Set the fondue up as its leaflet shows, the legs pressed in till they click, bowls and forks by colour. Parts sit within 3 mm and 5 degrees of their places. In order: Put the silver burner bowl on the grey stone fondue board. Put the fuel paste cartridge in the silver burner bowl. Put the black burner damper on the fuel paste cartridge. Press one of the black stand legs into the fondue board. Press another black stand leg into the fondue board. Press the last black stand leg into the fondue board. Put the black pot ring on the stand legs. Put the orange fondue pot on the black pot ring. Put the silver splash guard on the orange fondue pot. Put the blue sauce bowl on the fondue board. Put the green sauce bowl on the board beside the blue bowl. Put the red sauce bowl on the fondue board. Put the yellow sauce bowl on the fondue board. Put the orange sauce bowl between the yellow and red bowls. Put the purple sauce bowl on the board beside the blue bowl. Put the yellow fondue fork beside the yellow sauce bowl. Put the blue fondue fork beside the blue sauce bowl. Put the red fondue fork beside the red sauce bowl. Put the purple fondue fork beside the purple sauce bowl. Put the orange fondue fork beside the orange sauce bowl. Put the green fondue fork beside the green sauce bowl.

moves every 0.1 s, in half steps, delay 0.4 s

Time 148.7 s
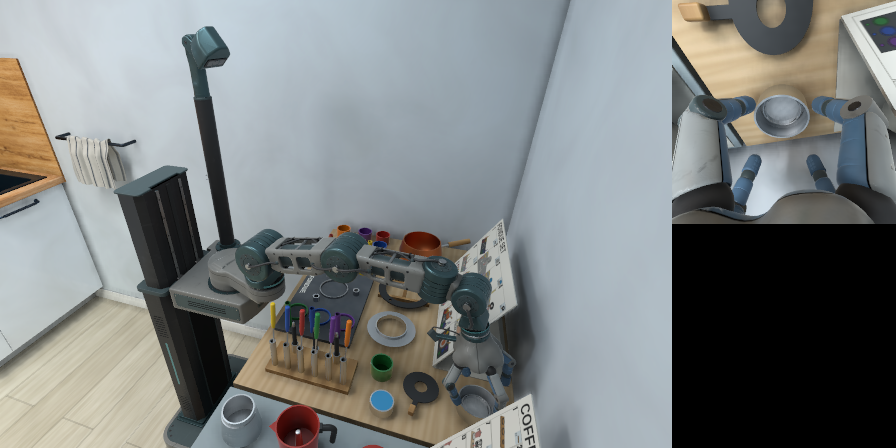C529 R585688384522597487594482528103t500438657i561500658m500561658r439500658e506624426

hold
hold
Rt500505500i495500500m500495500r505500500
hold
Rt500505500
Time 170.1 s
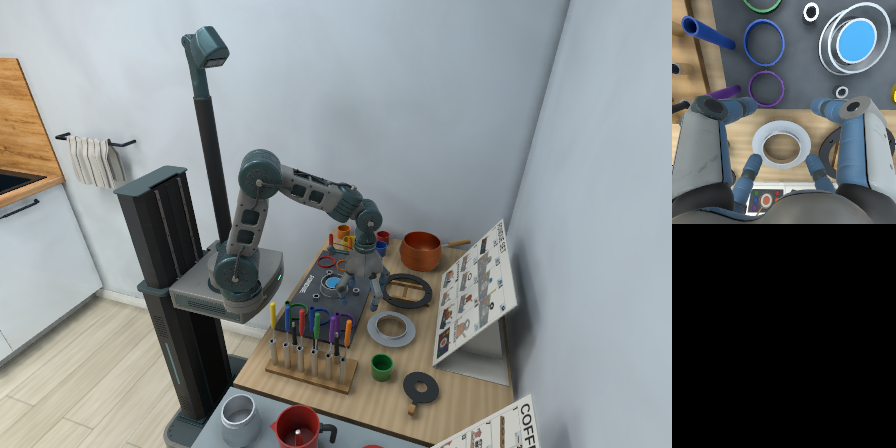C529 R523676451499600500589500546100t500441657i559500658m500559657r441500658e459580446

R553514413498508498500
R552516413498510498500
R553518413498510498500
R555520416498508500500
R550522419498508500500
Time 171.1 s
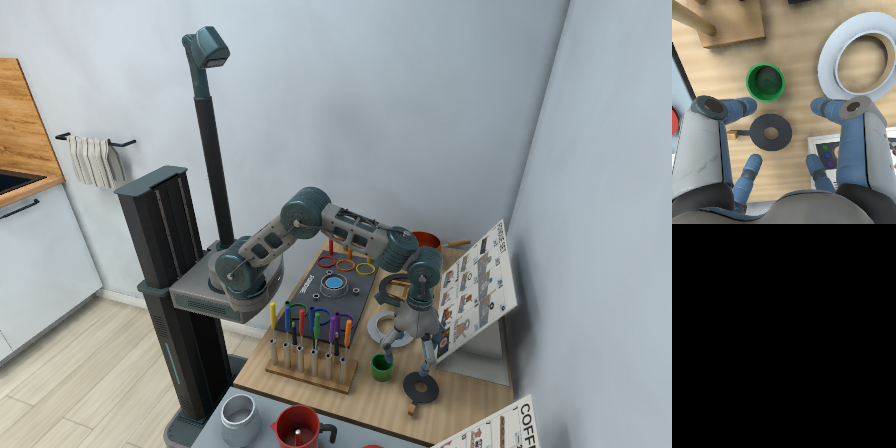C529 R551684405499600500595501532100t500441657i559500658m500559657r441500658e487598429

R502506498
hold
R502500502500500500500
hold
R500504500
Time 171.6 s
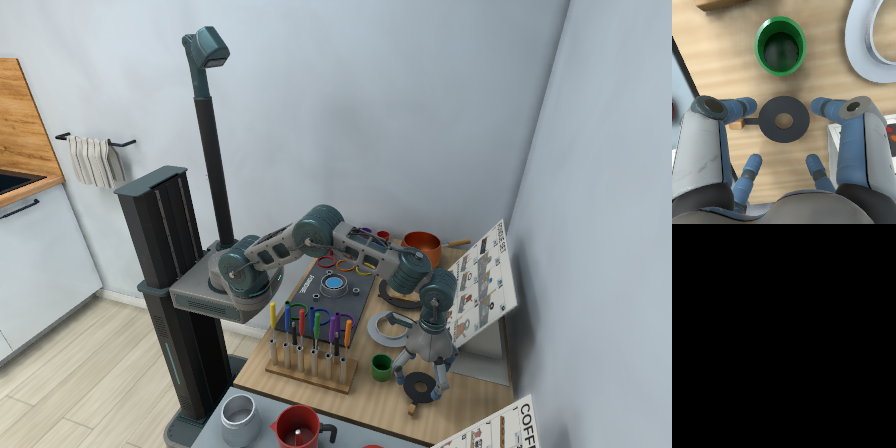C529 R555690398500600500595500530100t500441657i559500658m500559657r441500658e491605426

R500522498
R498540498
R500546498
R500540500
R500524500
hold
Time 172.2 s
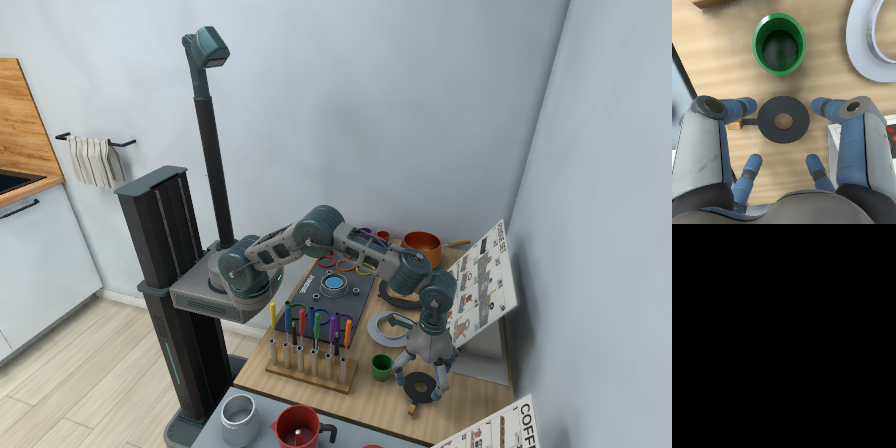C529 R555693398500600500595500530100t500441657i559500658m500559657r441500658e492606425

hold
Rt500505500i495500500m500495500r505500500
hold
Rt500505500m500495500r505500500
Rt500505500i495500500m500495500r505500500
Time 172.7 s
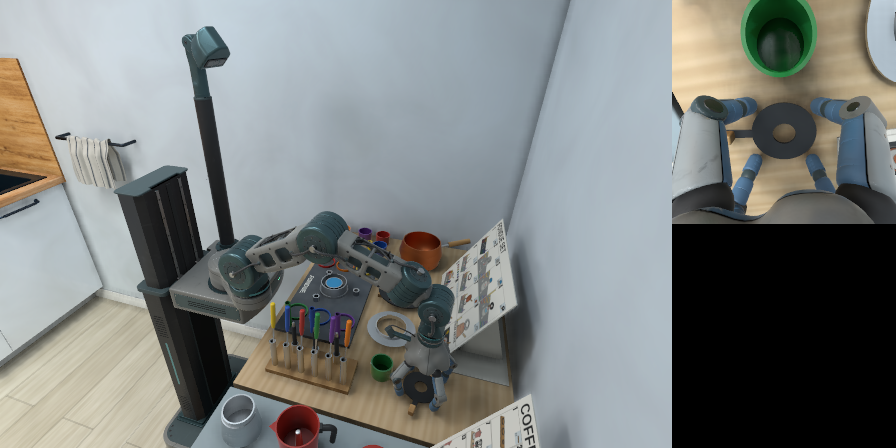C529 R555700398500600500595500530100t500441657i559500658m500559657r441500658e493608425

Rt500505500i495500500m500495500r505500500
Rt500505500i495500500m500495500r505500500
Rt500505500i495500500m500495500r505500500
Rt500505500i495500500m500495500r505500500
Rt500499500i500500499m500499500r505500500
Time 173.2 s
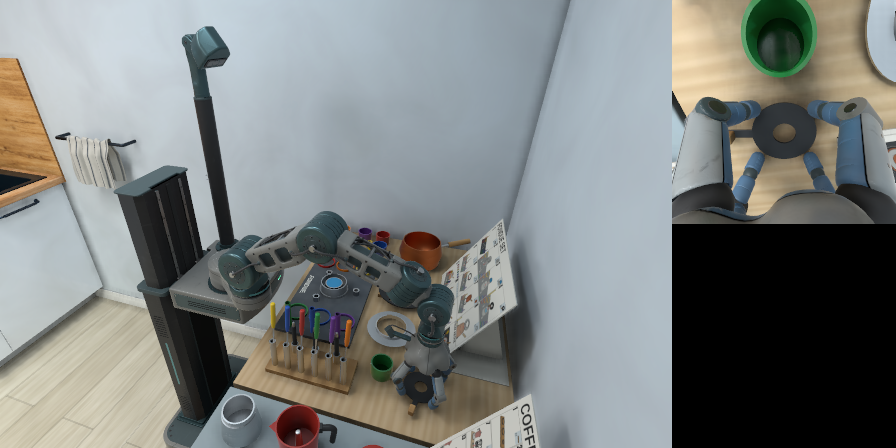C529 R555700398500600500595500530085t500448657i552500658m500552657r448500658e493608425

Rt500502499i495500499m500496499r504500499
Rt500505499i491500498m500492498r508500498
Rt500506499
Rm500493499
Rt500505499i492500499m500493499r507500499
Rt500506499i492500499m500493499r508500499
R500502502500502500500t500506499i492500499m500492499r508500499
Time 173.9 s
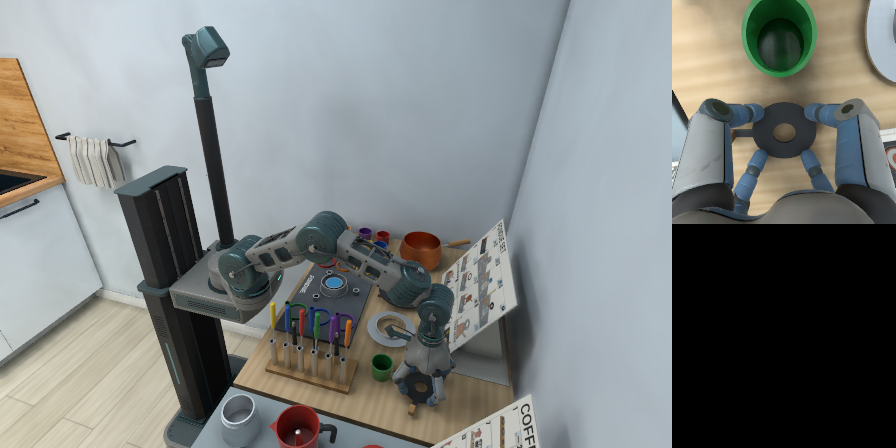C529 R555699398500600500595500530072t500454657i546500657m500545656r455500657e493608425

R497482503500506500500t500505500i491500499m500491499r509500499
R496458511500510500500t500506499i489500498m500490498r510500498e484482507
R489440524500518500500t500507499i488500497m500489497r511500497
R477434538500526500500i487500496m500488496r512500496
R467440558500530502500t500507498
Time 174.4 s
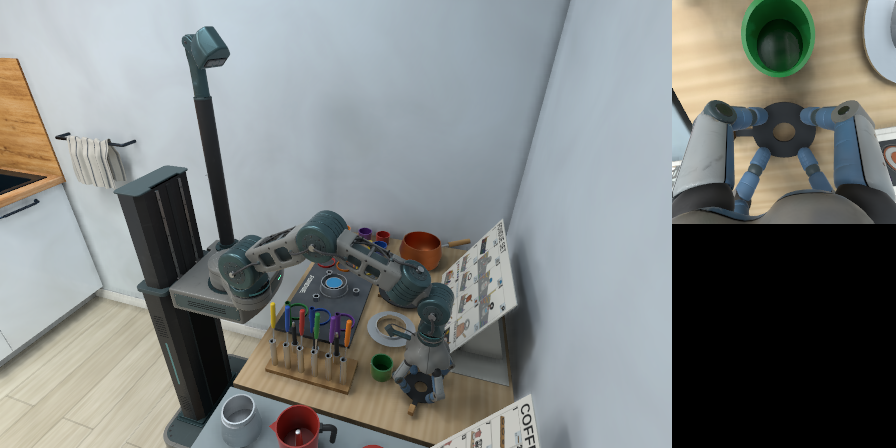C529 R555698398500600500596500528063t500458656i542500657m500541656r459500657e493607425

R458452573500534502500m500488497
R449464583500536500500
R444470588502536500500
R443476592502536502500
R443480592502536502500
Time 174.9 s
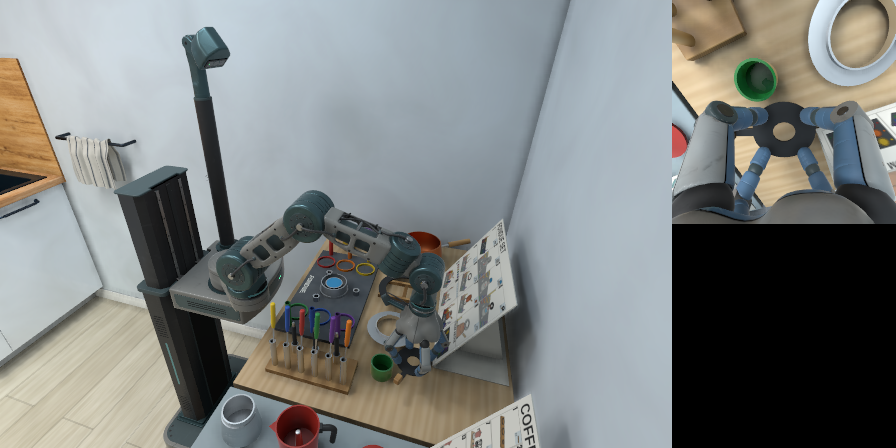C529 R548683411500600499600500504063t500459657i542500657m500541656r459500657e483594432

R443484592502536502500
R443486592502536500500
R443492594502536500500
R443494594500536502500
R443498594500536502500
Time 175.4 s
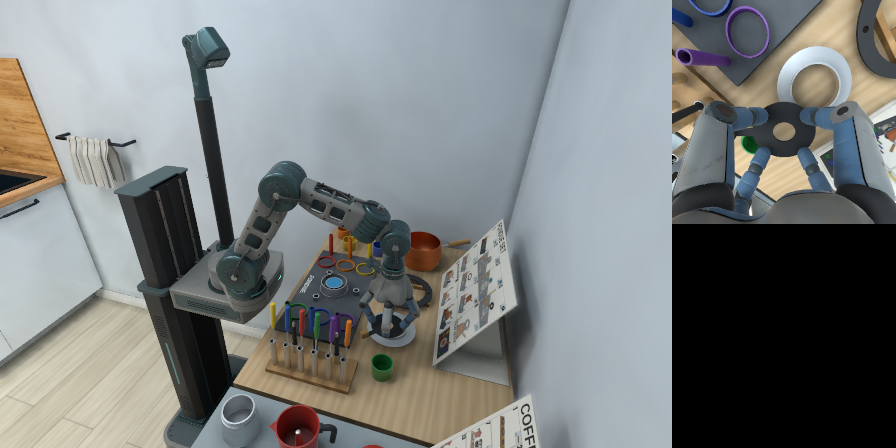C529 R533677435500600499595499470063t500459656i542500657m500541657r459500657e467582443

R445502594502536502500
R443504592502536500500e467492509
R443508592502536500500
R441510592502536500500
R445514593502536502500
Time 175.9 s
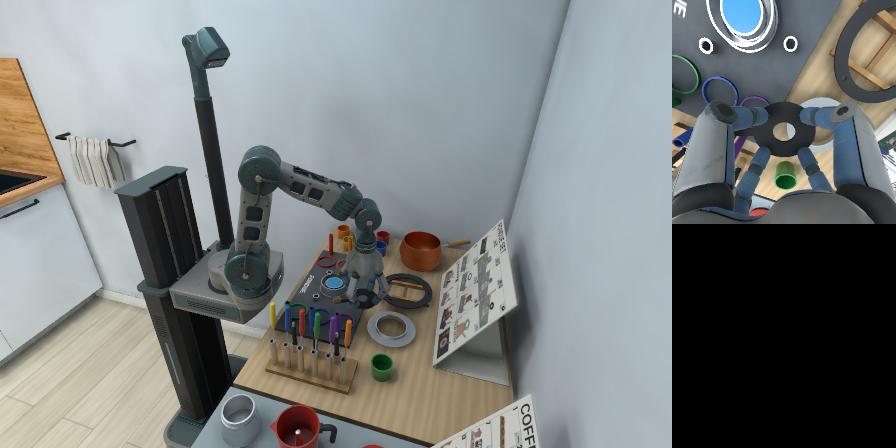C529 R518676460500600499580499440063t500459656i542500657m500541657r459500657e454577450

R452516582502532502500
R459520567502526500500
R472526545502518500500
R484530525502512502500
R494520511
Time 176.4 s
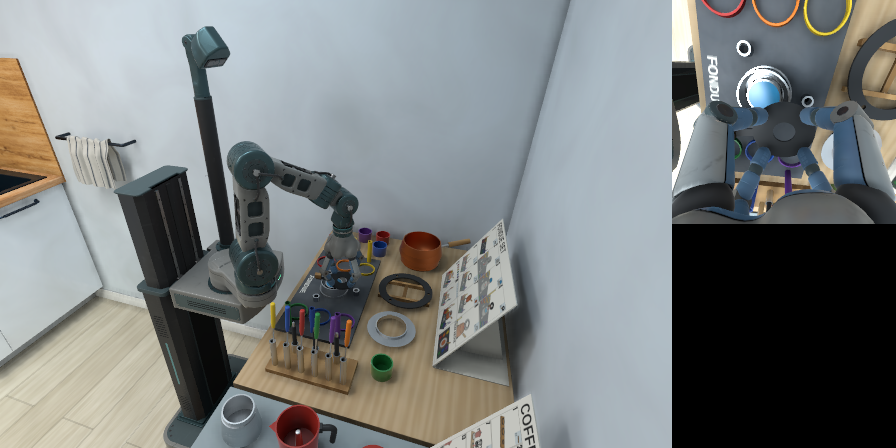C529 R503679483500600499555499417063t500459656i542500657m500541657r459500657e450576453

R500506502500502500500
hold
R500498500
R500500500
R498502502
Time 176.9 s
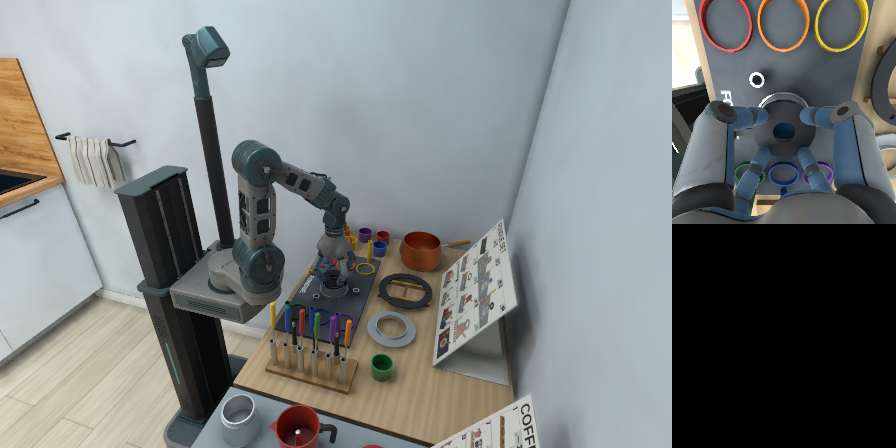C529 R499685490500600500546500411063t500459656i542500657m500541657r459500657e453576456

R498506502
R500508500
R500508500
R498508500
R498508500
R500508500
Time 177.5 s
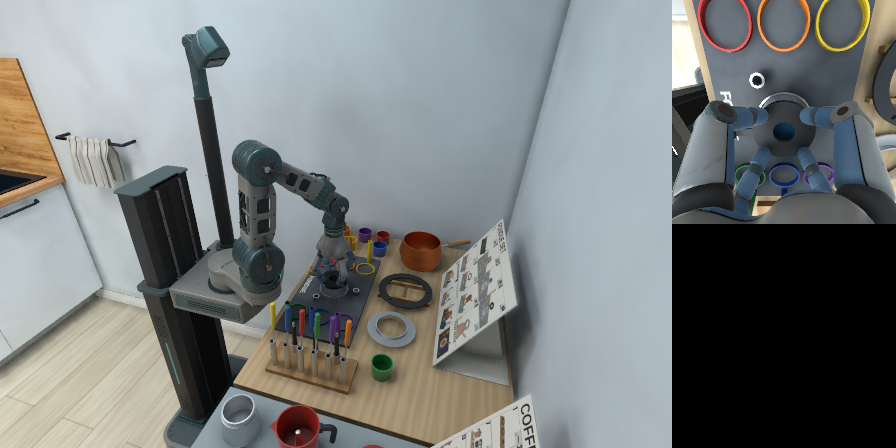C529 R499686490500600500546500411063t500459656i542500657m500541657r459500657e453576457

R500508500
hold
R500498500
hold
hold
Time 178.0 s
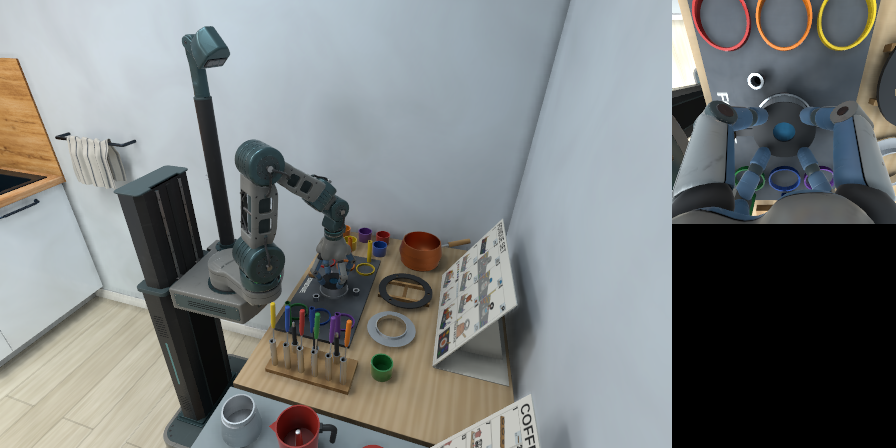C529 R498688490500600500546500411063t500459656i542500657m500541657r459500657e454576458

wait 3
R500500500i488500497m500489497r511500497
Rt500501500i495500499m500496499r504500499
Rt500493500i506500500m500506500r494500500
Rt500488501i512500501m500512501r488500501
Ri513500501m500513501r486500501
Rr491500501
Ri504500500m500504500
Ri501500500
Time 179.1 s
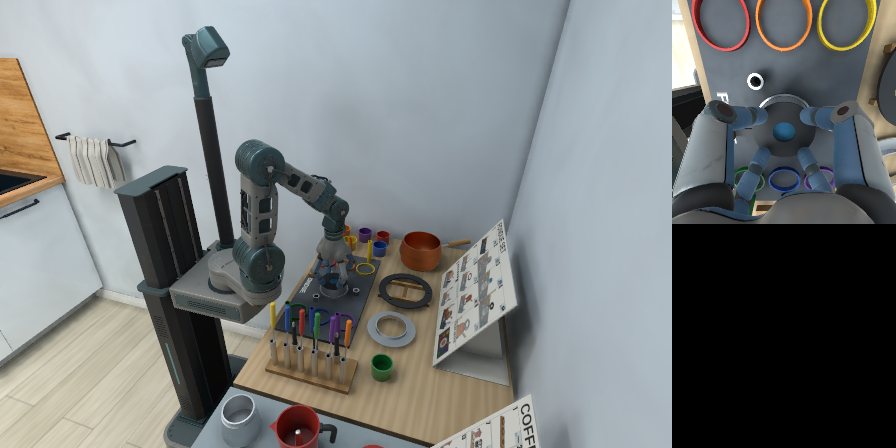C529 R498688490500600500546500411073t500453657i545500657m500545657r455500657e454576458

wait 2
R500478500t500508500i492500500m500492500r509500500
R498454498t500512500i488500500m500488500r512500500
R495438493498500500500t500512500i488500500m500488500r512500500
R493434486494500499500t500512500i488500500m500488500r513500500
R489438473495500497500t500512500i487500500m500488500r513500500
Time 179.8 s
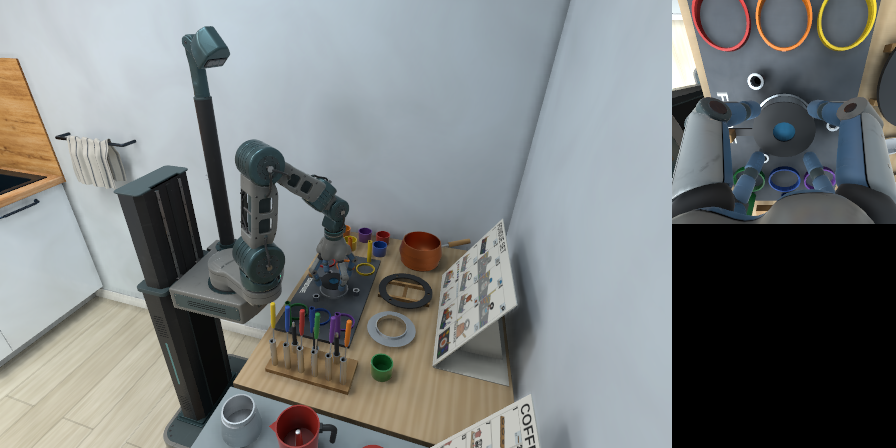C529 R498688490500600500546500411088t500447657i554500658m500554657r447500658e453576457

R482446459495500497500t500512500i487500500m500488500r513500500
R474454441t500512500i487500500m500488500r513500500
R468460430498498502500i488500500m500488500r508500500
R466466421t500505500i494500500m500495500r506500500
R464472419500500502500t500504500i495500500m500494500r504500500
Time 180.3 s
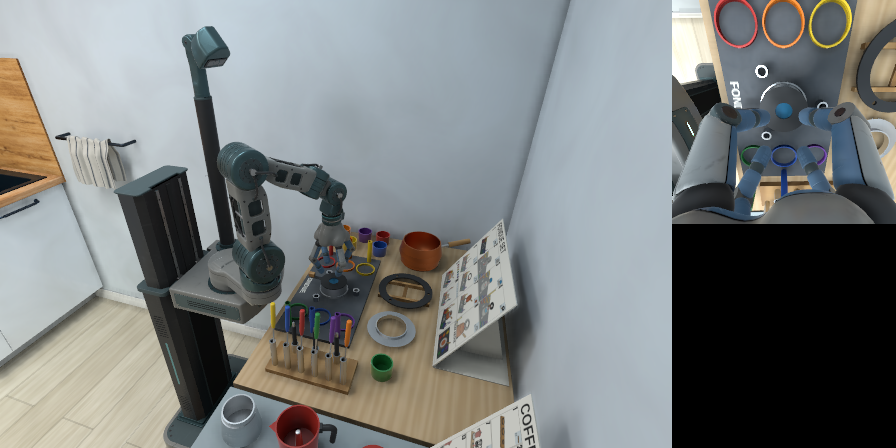C529 R497671486502600497546496412050t500466658i536500658m500536658r466500658e441576448

R463478416502500502500t500503499i495500498m500496498r506500498
R462482412502500502500t500502500i498500500m500497500r502500500
R462488412502500502500r501500500
R461494414
R463500414498500500500e449498509
